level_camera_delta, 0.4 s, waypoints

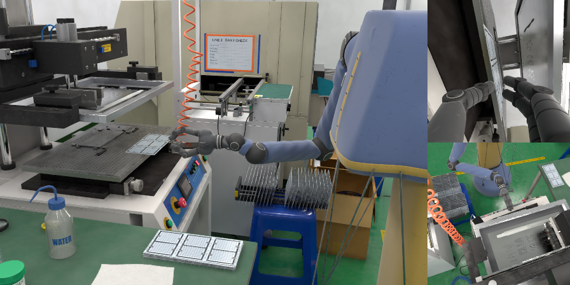R -160 547 1638, -97 8 22, -3 -97 23, 15, tips 0 -19 177, 15 18 178, -15 18 178. Camera 1413, 0 32 95, 100 -1 0

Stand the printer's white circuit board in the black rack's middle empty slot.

R476515502523498499500t500500500i500500500m500500500
